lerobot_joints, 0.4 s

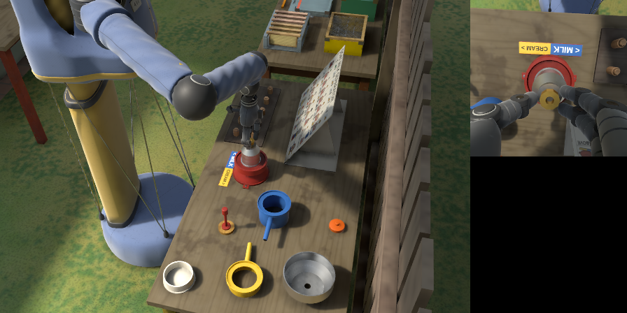R joints 88 50 -113 123 -70 -14 81, 574 -263 176, 0 0 -100, 19 98 0, 32, tips 0 -28 177, 15 27 178, -15 26 178. Torso joints 880. Base. Camera 699 -1681 1507, -9 70 -71, 100 9 -4
{"j1.pos": 87.9, "j2.pos": 49.9, "j3.pos": -112.8, "j4.pos": 122.8, "j5.pos": -70.0, "j6.pos": -14.5, "j7.pos": 81.5, "grip.pos": 21, "thumb_x.pos": 0.0, "thumb_y.pos": -28.3, "thumb_z.pos": 176.9, "index_x.pos": 15.2, "index_y.pos": 26.5, "index_z.pos": 177.9, "middle_x.pos": -15.2, "middle_y.pos": 26.1, "middle_z.pos": 177.7, "t1.pos": 879.7, "forward.pos": 0.0, "left.pos": 0.0, "turn_left.pos": 0.0}

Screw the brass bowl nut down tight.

{"j1.pos": 89.9, "j2.pos": 49.2, "j3.pos": -115.5, "j4.pos": 122.7, "j5.pos": -68.1, "j6.pos": -13.8, "j7.pos": 36.1, "grip.pos": 22, "thumb_x.pos": 0.0, "thumb_y.pos": -28.5, "thumb_z.pos": 176.8, "index_x.pos": 15.2, "index_y.pos": 27.1, "index_z.pos": 177.9, "middle_x.pos": -15.2, "middle_y.pos": 26.9, "middle_z.pos": 177.7, "t1.pos": 879.5, "forward.pos": 0.0, "left.pos": 0.0, "turn_left.pos": 0.0}
